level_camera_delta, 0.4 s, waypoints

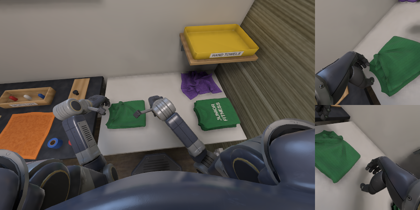R -22 578 299, 0 100 0, -28 0 96, 47, tips 15 16 124, 21 78 125, 4 78 125, -13 78 121, -28 80 110. L -299 578 306, 0 100 0, -13 0 -99, 40, tips 15 -19 124, 21 -74 125, 4 -75 125, -13 -74 122, -28 -76 109. Base. Head -6 60. Camera 1496, 0 87 50, 100 0 0

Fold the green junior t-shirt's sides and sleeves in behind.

R500500500500500500501t500499499m500500500r500499500l500499500 L511502513500520500492t501493499i500504500m500503500r500502500l500502500 B500500500
